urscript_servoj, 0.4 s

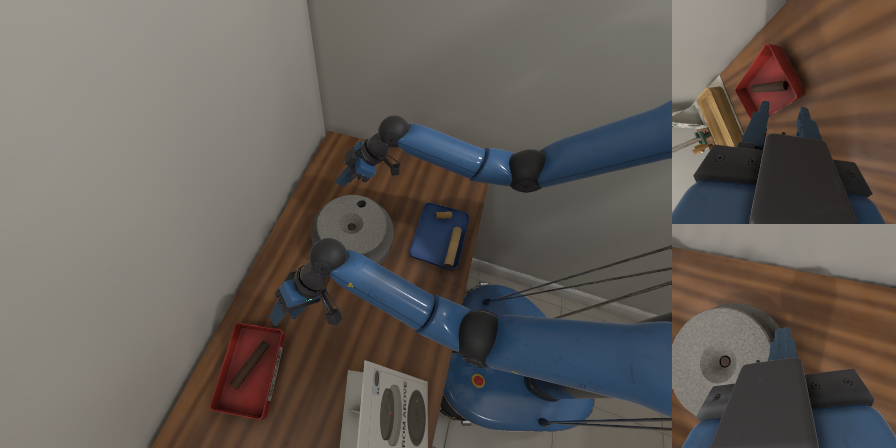R joints -11 36 68 14 -69 -22, 745 -37 128, 51 32 -80, 53 -85 0, 0. L joints 4 29 80 -30 -86 -37, 670 365 129, 31 53 -79, -38 -69 -61, 41. Torso joints 652. Base. Camera 428 429 861, 31 -39 -87, -86 -51 -8
servoj([-0.1907, 0.6324, 1.1831, 0.2381, -1.2103, -0.3855]) # right
rq_move(255) # right
servoj([0.0620, 0.5071, 1.3959, -0.5314, -1.5032, -0.6457]) # left
rq_move(143) # left
set_torso([0.652])
set_base([0.000, 0.000, 0.0000])

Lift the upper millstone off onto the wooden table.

servoj([-0.1962, 0.6432, 1.1605, 0.2338, -1.2026, -0.3899]) # right
rq_move(254) # right
servoj([-0.1006, 0.3465, 1.6540, -0.4847, -1.5677, 0.1297]) # left
set_base([0.000, 0.000, 0.0003])
